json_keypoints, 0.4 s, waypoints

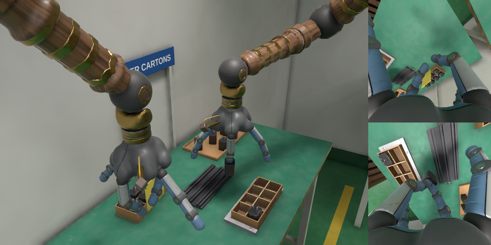R 451 48 142, 1 0 -100, 72 -70 1, 0, tips 0 -8 178, 116 0 176, 0 8 178, -115 0 177. L 370 399 199, 0 -2 -100, -30 95 -2, 16, tips 0 18 179, 146 0 158, 0 -17 179, -146 0 157. Camera -131 642 682, 73 -52 -45, -60 -80 -4
{"right": {"points": [450.4, 48.2, 261.8, 444.0, 55.0, 141.8, 458.3, 41.1, 141.9], "thumb": [0.0, -7.7, 177.9], "index": [115.7, 0.0, 176.5], "middle": [-0.2, 8.1, 178.0], "ring": [-115.5, 0.0, 176.9]}, "left": {"points": [369.5, 401.4, 319.1, 364.3, 416.5, 198.8, 375.0, 382.2, 199.4], "thumb": [0.0, 18.1, 178.7], "index": [145.9, 0.0, 157.6], "middle": [-0.1, -17.4, 179.1], "ring": [-145.8, 0.0, 157.4]}}

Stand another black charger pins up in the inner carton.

{"right": {"points": [342.6, 104.6, 245.5, 338.9, 113.8, 125.5, 346.0, 95.1, 125.5], "thumb": [0.0, 4.1, 170.5], "index": [115.8, 0.0, 176.4], "middle": [-0.2, -10.8, 165.9], "ring": [-115.1, 0.0, 177.1]}, "left": {"points": [369.5, 401.3, 319.1, 364.4, 416.4, 198.8, 375.0, 382.3, 199.4], "thumb": [0.0, 18.6, 178.4], "index": [145.3, 0.0, 157.7], "middle": [-0.1, -18.0, 178.3], "ring": [-145.2, 0.0, 158.1]}}
